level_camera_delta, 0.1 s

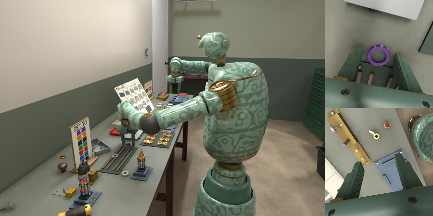R 96 358 1526, 0 100 0, 88 0 -48, 50. L -189 544 1061, 1 100 0, 98 -1 -22, 49. Base. Camera 558, 0 30 95, 100 0 0

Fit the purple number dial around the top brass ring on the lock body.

R500500500 L500500500 B500500500
